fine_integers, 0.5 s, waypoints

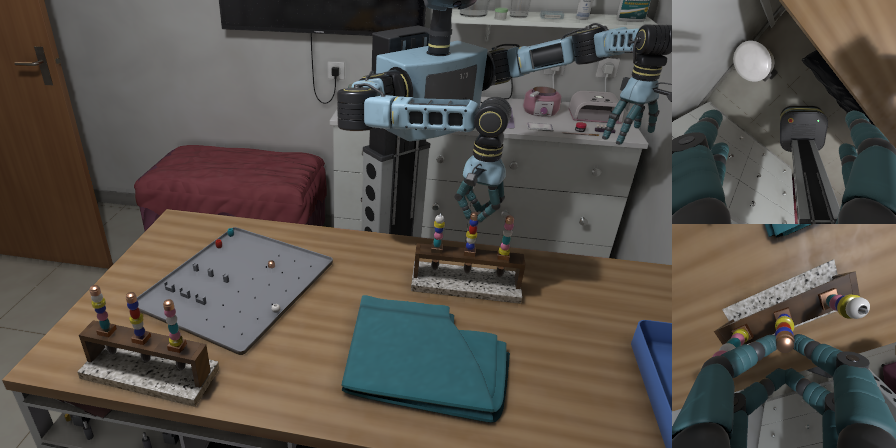R 526 -285 1042, -1 0 -100, -91 -41 1, 10, tips 19 -12 130, 19 14 131, -19 6 128, -19 -4 128. L 562 185 1139, 0 0 -100, 0 -100 0, 112, tips 19 66 131, 19 -66 131, -19 -66 131, -19 66 131. Base. Camera 1245 -1132 1657, -72 47 -52, 55 84 0
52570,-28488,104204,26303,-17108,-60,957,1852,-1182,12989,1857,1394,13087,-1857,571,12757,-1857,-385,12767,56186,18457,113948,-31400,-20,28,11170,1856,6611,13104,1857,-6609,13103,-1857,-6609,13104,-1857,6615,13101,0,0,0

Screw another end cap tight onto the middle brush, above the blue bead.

53922,-28387,104224,18460,-25369,-11,0,1893,1526,11350,1857,-2802,9939,-1857,-2547,10334,-1857,2716,10252,56146,18410,113968,-31408,-17,14,11170,1856,6611,13104,1857,-6609,13103,-1857,-6608,13104,-1857,6615,13101,-24,-31,-1
